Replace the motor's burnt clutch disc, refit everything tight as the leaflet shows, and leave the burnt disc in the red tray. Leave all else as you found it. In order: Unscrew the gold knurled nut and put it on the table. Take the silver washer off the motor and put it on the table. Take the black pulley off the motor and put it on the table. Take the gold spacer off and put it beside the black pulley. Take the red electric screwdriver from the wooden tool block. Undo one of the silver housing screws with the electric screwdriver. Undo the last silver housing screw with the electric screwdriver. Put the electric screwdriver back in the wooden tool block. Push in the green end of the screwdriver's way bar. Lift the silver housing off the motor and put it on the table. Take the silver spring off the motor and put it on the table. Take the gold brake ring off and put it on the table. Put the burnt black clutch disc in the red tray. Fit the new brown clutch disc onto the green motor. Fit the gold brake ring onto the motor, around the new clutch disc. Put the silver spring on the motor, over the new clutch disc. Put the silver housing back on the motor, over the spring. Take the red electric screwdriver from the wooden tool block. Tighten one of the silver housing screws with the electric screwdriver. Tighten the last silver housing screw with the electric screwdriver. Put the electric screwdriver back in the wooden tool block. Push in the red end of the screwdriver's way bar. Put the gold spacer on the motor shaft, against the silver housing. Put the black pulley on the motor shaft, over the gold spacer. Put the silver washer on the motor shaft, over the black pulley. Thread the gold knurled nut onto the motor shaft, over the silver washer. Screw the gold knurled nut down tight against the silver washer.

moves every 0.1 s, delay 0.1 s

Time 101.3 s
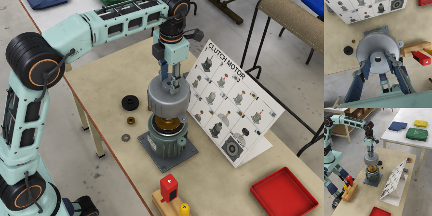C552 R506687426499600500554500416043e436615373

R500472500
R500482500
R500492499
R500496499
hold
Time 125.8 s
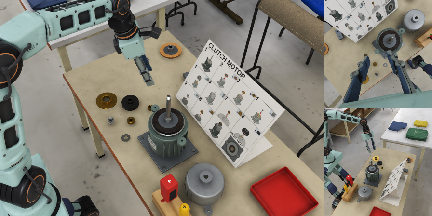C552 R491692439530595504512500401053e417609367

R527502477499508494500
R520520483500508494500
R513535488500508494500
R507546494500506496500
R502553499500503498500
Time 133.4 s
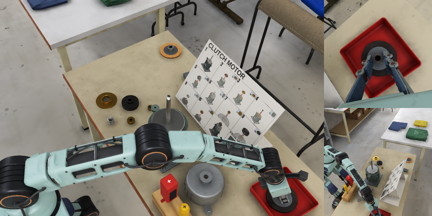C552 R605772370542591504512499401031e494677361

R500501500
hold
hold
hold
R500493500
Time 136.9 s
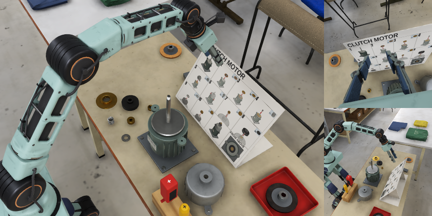C552 R544699469541586529557499418050e449629389

R476503549501495499500
R477505549501494499500
R477506550502494499500
R478509550502493499500
R480512550501492499500
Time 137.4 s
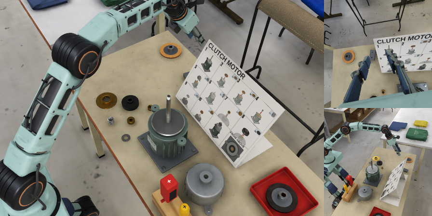C552 R531701496540585534566500425050e448638402

R483519547502492499500
R485527542502491499500
R490536533503490498500
R494543523503490498500
R497547511502491499500
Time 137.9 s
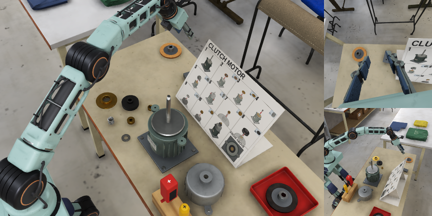C552 R523716518535583542578499437050e450656415

R499545504502493499500
R500535501502495499500
R500521500501497500500
R501510499
hold
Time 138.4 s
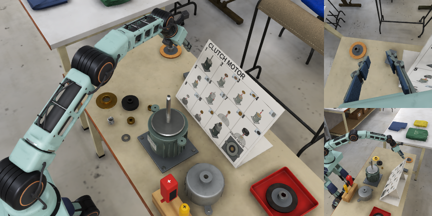C552 R523734520532582548583500445050e453660415

hold
hold
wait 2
B501503500
B502509500
B504515500
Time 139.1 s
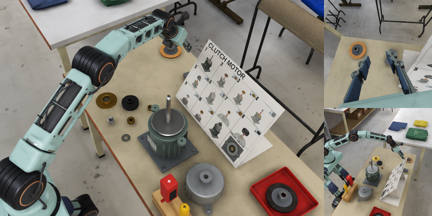C552 R523735521531582548583500445050e453660415

B507521500
B508526500
B509530499
B510532499
B511534500
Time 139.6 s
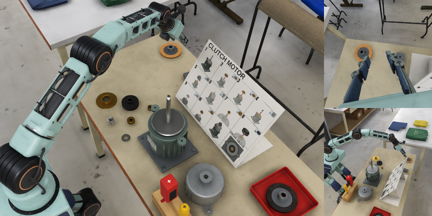C552 R519735533531582548583500445050e450660427

B510535500
B510534500
B509532500
B509529500
B508524500
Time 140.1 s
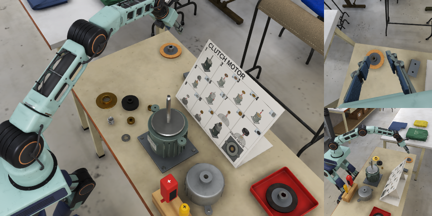C552 R514735551532582547583500445050e445660446

B506519500
B504513500
B502507500
hold
hold
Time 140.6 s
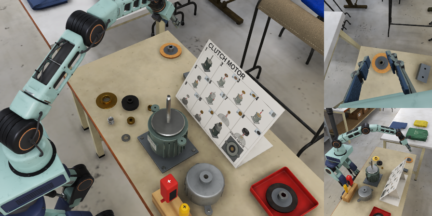C552 R512735561532582547583500445050e442660456

R500506500
R501516501500500500503
R502530502
R503540502
R503546502
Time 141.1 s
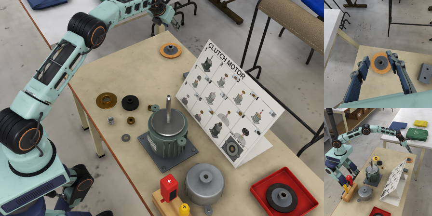C552 R512741561531582547583500445053e443663456

R503544501
R502533501500501500500
R501519501
R500508501
hold
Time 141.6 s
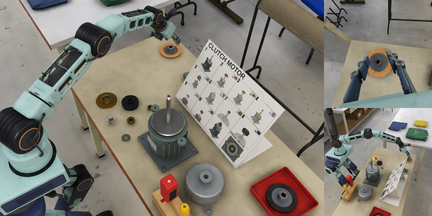C552 R513761562532582547583500444053e445675460

hold
hold
R499505501
R497510502
R495516502
R495518502
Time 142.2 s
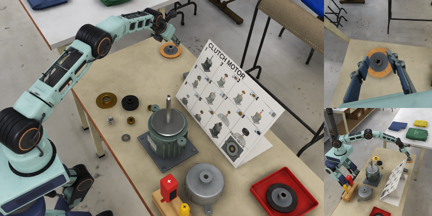C552 R513764562532582547583500444053e445677460

R497519501
R500517501
R501512500
R500508499
R500504500
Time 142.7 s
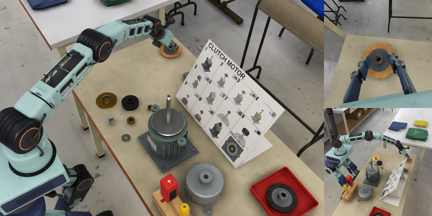C552 R511773563532582547583500444053e445682462

hold
R500500500
R500500500501500500467
R500500500
hold
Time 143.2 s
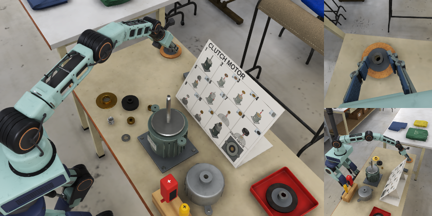C552 R511774563532582548583500444052e445683462

hold
hold
hold
R500499500
R500493500
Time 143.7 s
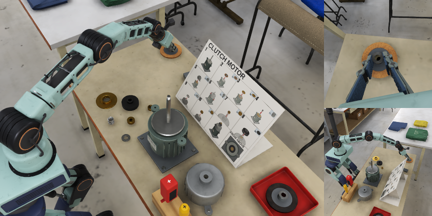C552 R511774563532582548583501444029e445682462

R500486498499499499500
R499474494500496499500
R497465486500492500500
R496458477500491500500
R495456470500492500500
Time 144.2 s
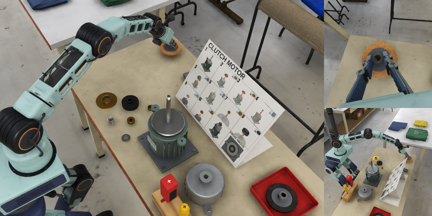C552 R511765560530582549586499449029e446672458

R494456466500493501500
R494457465500494501500
R493458463500494501500
R493459462499494500500
R493460461499494500500
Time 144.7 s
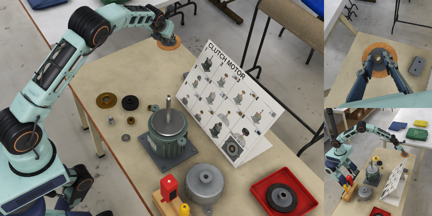C552 R508742542523582553592500460029e449645438

R493461461500495501500
R494462460500495501500
R493462459500495501500
R493463459500495501500
R493464458500494500500
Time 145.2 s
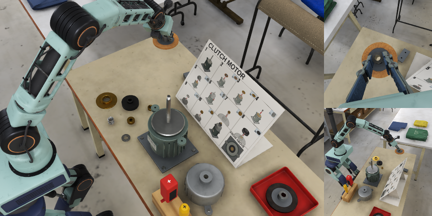C552 R504721520518582555595500469029e446627416

R493466457500494500500
R492467456500495501500
R492467455500495501500
R492469454500494500500
R492472453500493500500
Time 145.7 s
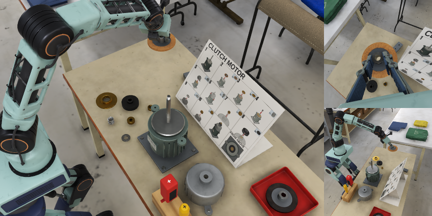C552 R500702496513582557598500479029e435615396

R492474453500493501500
R493478453500494501500
R493484456500494501500
R494491468500495501500
R497496480499496500500
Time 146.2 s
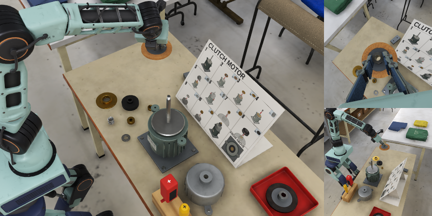C552 R495690471506581558599500490029e419609386

R498498491
R499499497
hold
hold
hold
R500499500501500500500 B499497500
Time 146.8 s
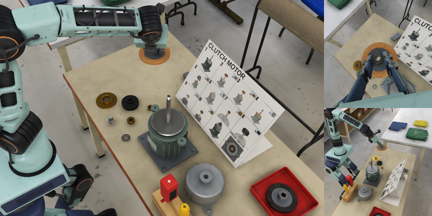C552 R494689465504582557600500493029e416608386

B497492500
B495485500
B494479500
B493474500
B491470500
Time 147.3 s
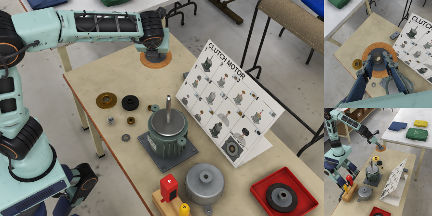C552 R496689460504582558600500494029e418608380

R500498499 B490467500
B489465500
B489466501
B490467501
B491469500
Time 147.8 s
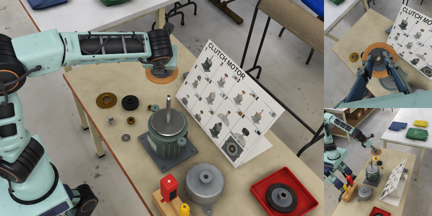C552 R501689441504581558600500494029e423608362

B492472500
B493477500
B494482500
B496488500
hold
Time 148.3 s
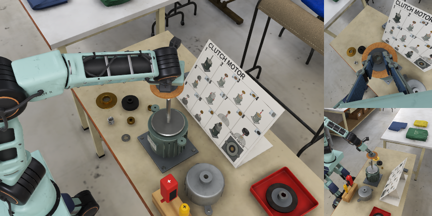C552 R505689427504581558600500494029e427608348

hold
hold
hold
hold
R501501498
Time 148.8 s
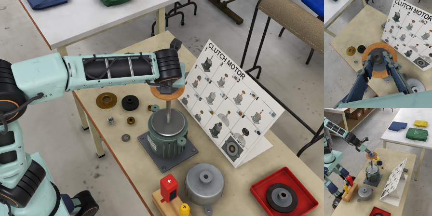C552 R505689426504582558600500494029e427608347

R503503496
R504504495
R503503495
R502501497500501500500
hold
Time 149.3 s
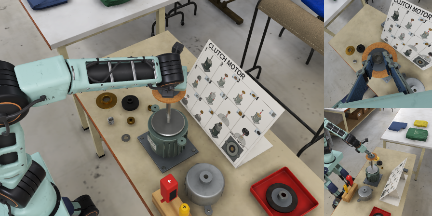C552 R506691424504581558600500494029e428609346

hold
hold
R499505499
R498512499
R499515499
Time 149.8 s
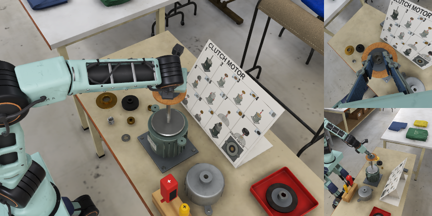C552 R506693424504582558600500493029e428609346

R499513499
R499512499
R500513500
R500519500
R500526500
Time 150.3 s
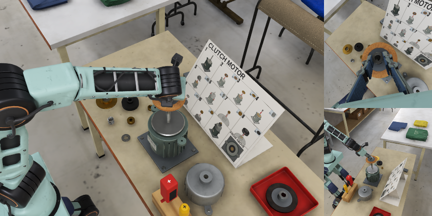C552 R506701424504582558600500493029e431610345

R500535498500500500500
R500540498
R500543498
R499541498
R499534499
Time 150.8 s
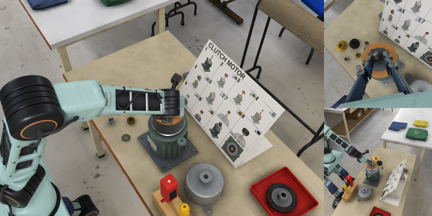C552 R506722424504581558600500493029e443614342

R500526499
R500517499
R500510499
R500504499
hold
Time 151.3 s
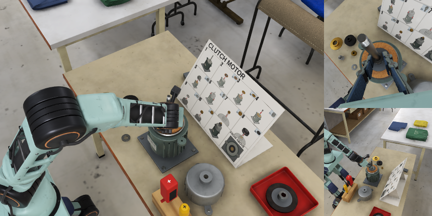C552 R506733424504581558600500493029e452619340

hold
R499500499500500500521
hold
hold
R500500500
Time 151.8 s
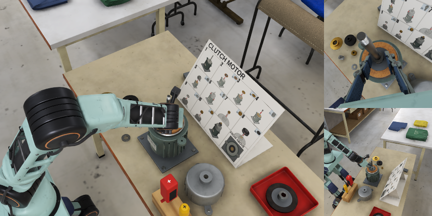C552 R506733424504581558600500493047e452619340

hold
hold
R500497500
R500490500
R500479500
R500466500
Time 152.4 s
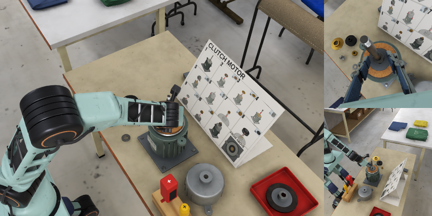C552 R506730424504581558600500493050e451618340

R500456500
R500451500
R500449501
R500447501499501500500
R497452503496505501500
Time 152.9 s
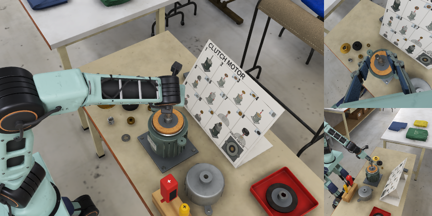C552 R506704424504581558600500492050e435611344

R493459507494508501500
R487470512493510501518
R481482517493511502500
R476496523493512502500
R470509528493512502500
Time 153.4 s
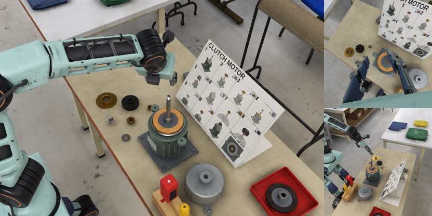C552 R499688430512588546597500475062e420607351

R467518530493511503500
R467525530493511503500
R468529529494510503500
R469531528495509502500
R470533527496508502500
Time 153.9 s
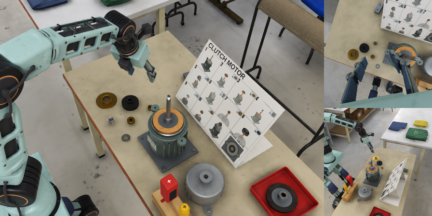C552 R482700446515594532590500456068e422608355

R470535527496508503500
R471536526496508503500
R472536525496508503500
R472537524497508503500
R474537524497508503500
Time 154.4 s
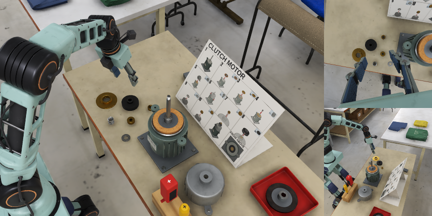C552 R466719461514597521582500443068e435613368

R474538524496508503500
R474539524496508503500e513522539
R474540522497508503500
R475540521497508504500
R475540522497509505500
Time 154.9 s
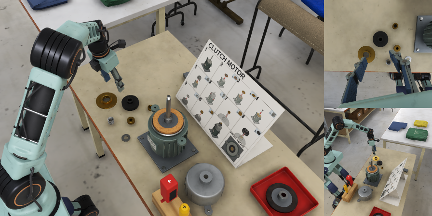C552 R452741474511599511573500431068e442624389

R477541521496510505500
R479540518496510505500
R483537515496511506500
R488528510497510505500
R494517504498507504500
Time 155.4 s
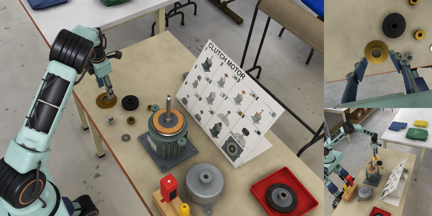C552 R441763484502600501558500418068e443641409

R498507501499504502500
hold
hold
R501506500501500500500
R501513500
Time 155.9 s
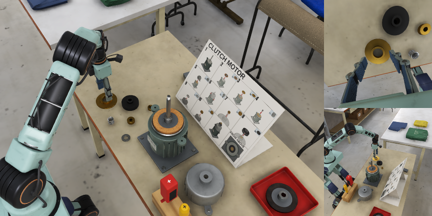C552 R440766484500600500553500415068e444646412

R500518500
R499519500
R500516500e504510505
R500511500
hold
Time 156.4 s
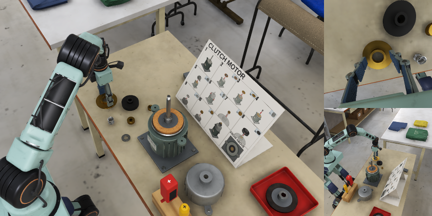C552 R440775484500600500553500415069e445650415

R499501500
R500500500500500500468
hold
hold
hold
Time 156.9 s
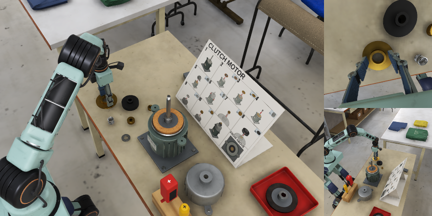C552 R440776484500600500553500415055e445651415

hold
hold
R500499500
R500493500
R500483500
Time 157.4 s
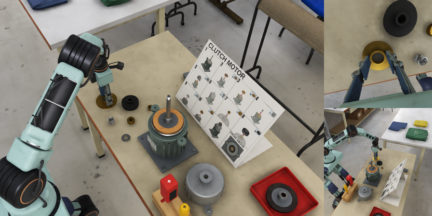C552 R440775484500600500553500415047e445651415

R501468499
R504455497
R507448493
R510447490
R514448488
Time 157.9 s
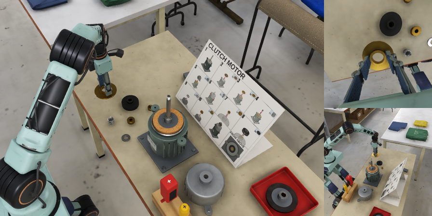C552 R442754482500600500553501415047e444640408

R518449486e503478473
R521451483
R524454480
R526457477
R528459475
